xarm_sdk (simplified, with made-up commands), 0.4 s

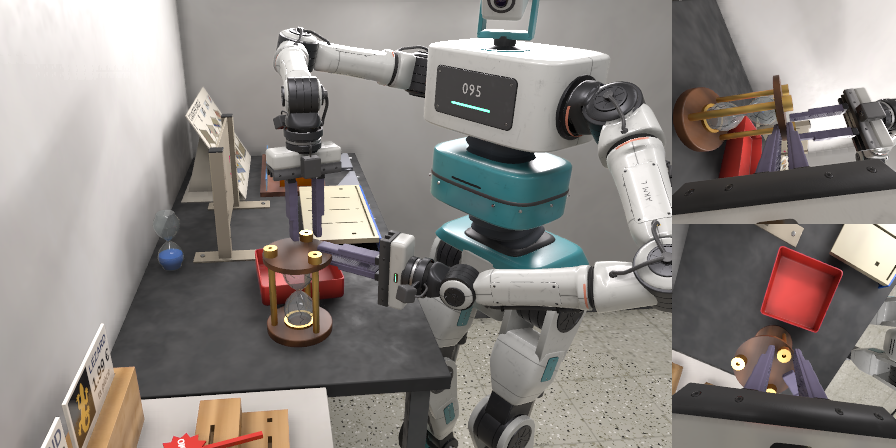R 482 -78 186, 0 0 -100, -98 19 0, 35. L 471 -24 161, 45 -89 0, 0 0 100, 10. Base. Camera 977 748 645, -51 -75 -42, -83 56 0
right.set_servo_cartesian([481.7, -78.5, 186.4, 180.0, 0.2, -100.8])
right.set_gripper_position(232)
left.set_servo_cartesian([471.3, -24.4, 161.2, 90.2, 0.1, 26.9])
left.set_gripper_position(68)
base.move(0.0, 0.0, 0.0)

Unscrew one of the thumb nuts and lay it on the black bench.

right.set_servo_cartesian([481.7, -78.4, 186.4, 180.0, 0.2, -100.9])
right.set_gripper_position(0)
left.set_servo_cartesian([471.0, -24.3, 162.4, 90.0, -0.1, 27.0])
left.set_gripper_position(10)
